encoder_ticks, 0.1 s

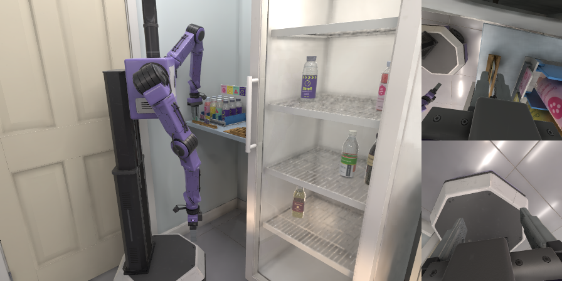R joints 28 -4 37 35 49 27 -93, 199 -90 468, 0 0 -100, 0 -100 0, 94. L joints 145 21 -56 128 59 -27 28, 214 525 950, 0 0 -100, 79 61 0, 14. Torso joints 840. Base. Camera 263 -1273 1341, 3 95 -30, 100 -4 -2
2366,2005,2472,2445,2603,2360,992,94,3694,2291,1409,3508,2724,1737,2364,14,840,0,0,2048

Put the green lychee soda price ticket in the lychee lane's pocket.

2366,2005,2472,2445,2603,2360,992,94,3693,2292,1408,3506,2723,1736,2365,0,840,0,0,2048
